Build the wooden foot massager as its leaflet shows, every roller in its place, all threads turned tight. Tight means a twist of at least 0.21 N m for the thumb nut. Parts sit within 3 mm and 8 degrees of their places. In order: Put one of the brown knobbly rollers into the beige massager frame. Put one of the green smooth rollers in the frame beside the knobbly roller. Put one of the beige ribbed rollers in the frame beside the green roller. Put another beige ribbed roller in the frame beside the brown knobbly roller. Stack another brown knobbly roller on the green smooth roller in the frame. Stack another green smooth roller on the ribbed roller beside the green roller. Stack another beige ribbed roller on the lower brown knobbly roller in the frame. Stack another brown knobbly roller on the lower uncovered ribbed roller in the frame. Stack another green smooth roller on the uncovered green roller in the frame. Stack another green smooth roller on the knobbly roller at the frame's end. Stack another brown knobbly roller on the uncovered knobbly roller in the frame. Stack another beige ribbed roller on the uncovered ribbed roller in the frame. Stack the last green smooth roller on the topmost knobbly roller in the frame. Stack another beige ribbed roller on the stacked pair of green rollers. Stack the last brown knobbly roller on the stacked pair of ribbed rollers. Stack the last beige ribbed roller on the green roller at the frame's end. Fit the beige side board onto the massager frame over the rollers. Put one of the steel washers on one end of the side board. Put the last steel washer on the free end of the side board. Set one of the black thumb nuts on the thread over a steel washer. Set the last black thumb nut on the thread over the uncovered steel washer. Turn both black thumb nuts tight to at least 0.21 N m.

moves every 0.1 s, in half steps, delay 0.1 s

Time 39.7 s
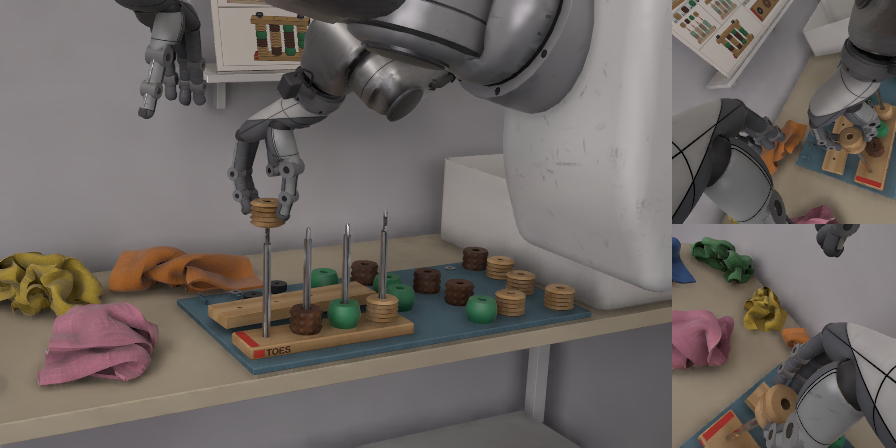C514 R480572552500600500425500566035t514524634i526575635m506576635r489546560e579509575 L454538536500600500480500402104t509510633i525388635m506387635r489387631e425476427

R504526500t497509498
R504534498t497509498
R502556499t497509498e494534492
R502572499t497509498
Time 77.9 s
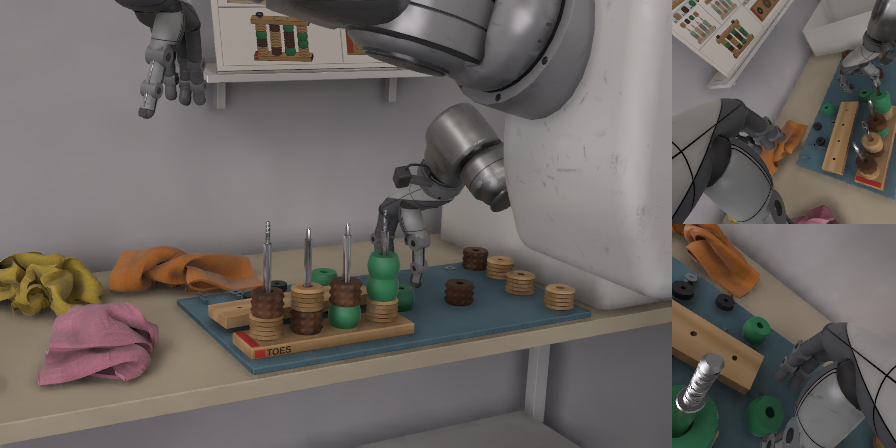C514 R524604595500600500453500588055t513515634i526586636m506586636r489543571e622526582 L454538536500600500480500402104t509510633i525388635m506387635r489387631e425476427

R502536499t501507501i500493500m500493500
R502540499t502510500i500490500m500490500
R502530499t502510500i500489500
R502514499t501504500i500494500m500495500
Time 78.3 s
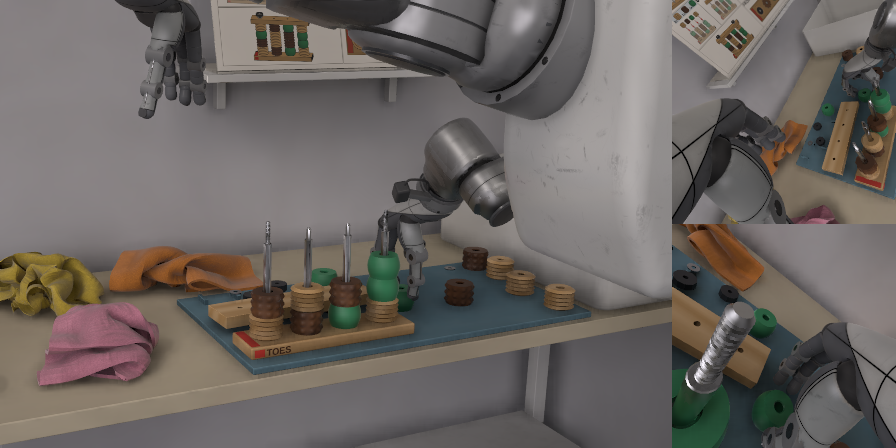C514 R524610595500600500453500588041t514522634i526579636m506579636r489543571e621530581 L454538536500600500480500402104t509510633i525388635m506387635r489387631e425476427

Rt500501499i499499499m500498499
Rt500508498i499497499m500496498r500500498
Rt501515497i499494499m500493498r500500497
Rt501516497i499493499m500493498r500500497
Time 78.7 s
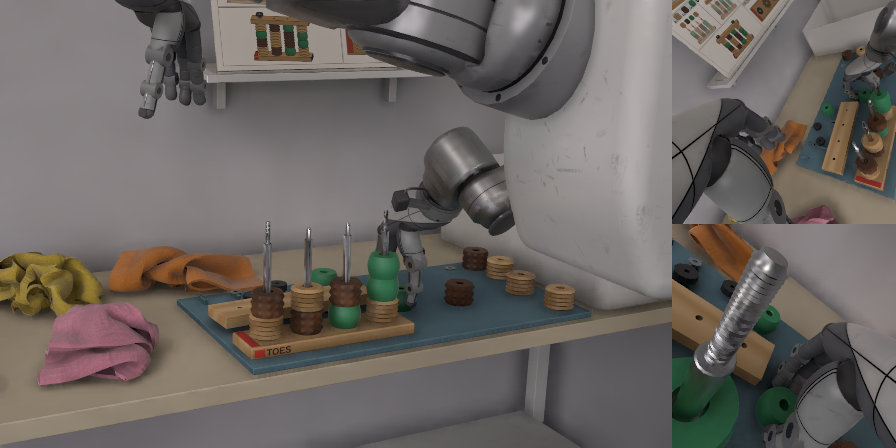C514 R524612595500600500453500588036t514523634i526575635m506576635r489543571e621532581 L454538536500600500480500402104t509510633i525388635m506387635r489387631e425476427

R501494497t501516496i499492498m500492498r500500497
R494464492500496500500t501516497r500500497e494474507
R485426485500492500500t501516497r500500497e490450513
R476402473500490500500t501516496i499492498r500500497e482438514
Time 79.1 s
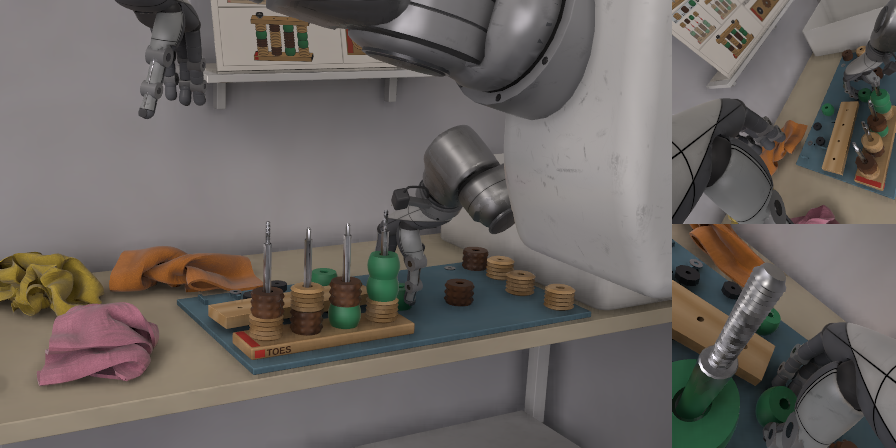C514 R524610595500600500452500588034t514525634i526575635m506576635r489543567e621530581 L454538536500600500480500402104t509510633i525388635m506387635r489387631e425476427

R468398466500488500500t501516496r500501497e477438512
R465398463500486500500t501516496r500501497e476436510
R464398461500486500500t501516496
R460404456499486498500t501516496r500501498
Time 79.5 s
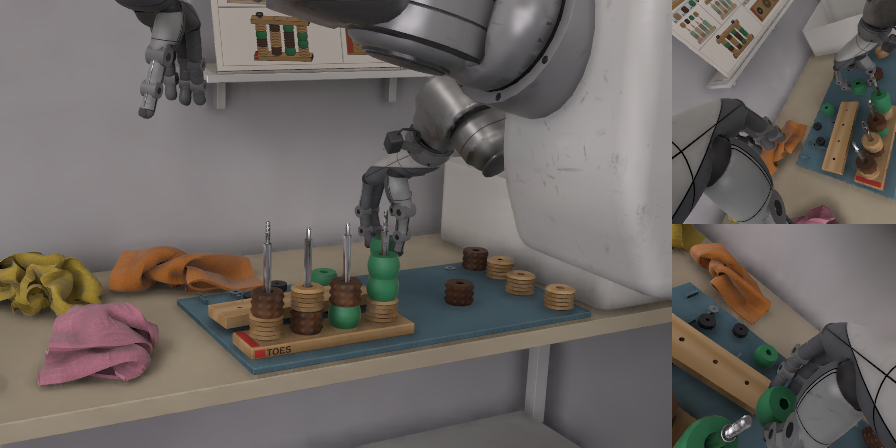C514 R517589588499600501445499583034t514525634i526575635m506576635r489544563e618517584 L454538536500600500480500402104t509510633i525388635m506387635r489387631e425476427

R450416449497486499500t501516496
R439438439498486501500t501516497m500492498r500502499e433462496
R428460426500486500500t501516497
R423474422500486500500t501516496
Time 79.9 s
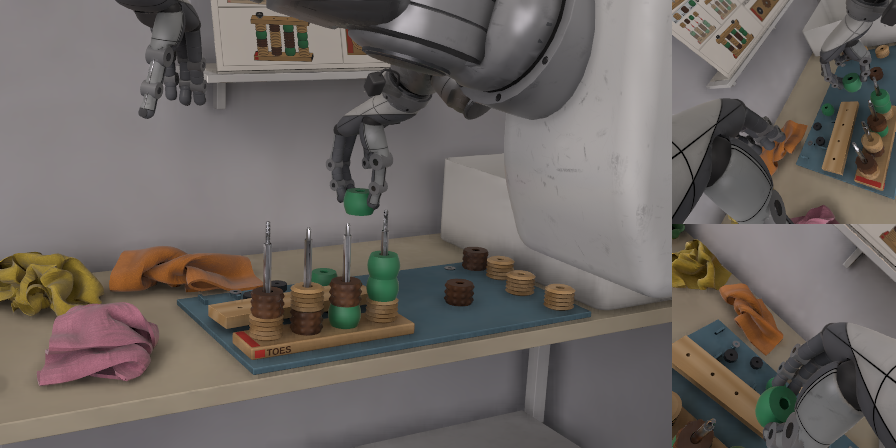C514 R507572578500600500437500578034t514525634i526575635m506576635r489546561e608507584 L455538536500600500480500402104t509510633i525388635m506387635r489387631e425476427

R423476422500486500500t501516496
R423478422500486500500t501516496e416490475
R427480425501486502500t501516496e412490472
R440494436501490502500t501516496e430502473
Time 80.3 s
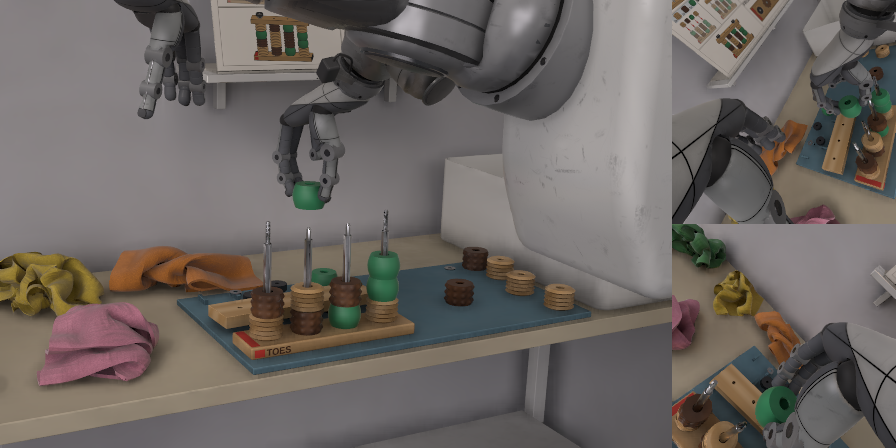C514 R490568562501600500429500571034t514525634i526575635m506576635r489546560e590505580 L454538536500600500480500402104t509510633i525388635m506387635r489387631e425476427

R458506453499494503500t501516496e452512479
R478508474498496501500t500516496
Rt500516496
Rt500516496
